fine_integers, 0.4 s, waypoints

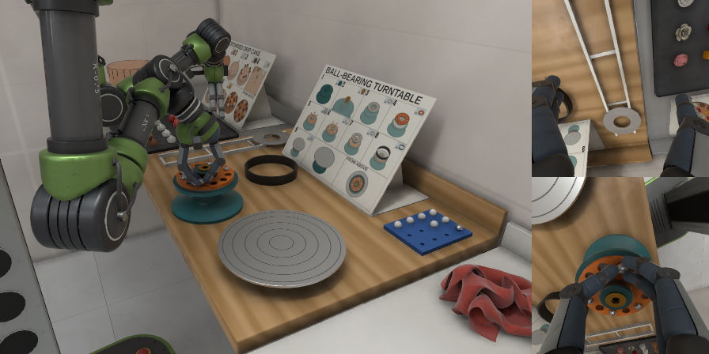R 299 -75 103, 0 0 -100, -92 38 0, 5, tips 0 -12 144, 12 11 146, -12 10 146. L 533 281 131, 0 -1 -100, 42 91 -1, 126, tips 0 86 139, 12 -85 140, -12 -85 140. Base. Camera -58 -837 522, 51 73 -45, 82 -57 0
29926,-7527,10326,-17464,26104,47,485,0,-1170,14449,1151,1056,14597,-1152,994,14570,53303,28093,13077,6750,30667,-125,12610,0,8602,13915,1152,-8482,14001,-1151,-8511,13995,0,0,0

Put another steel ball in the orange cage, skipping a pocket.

29928,-7524,10334,-17465,26102,47,1319,0,-1635,14478,1151,1523,14629,-1152,1443,14589,53296,28086,13085,6750,30669,-121,12610,0,8629,13899,1151,-8538,14007,-1152,-8485,14056,11,-1,2
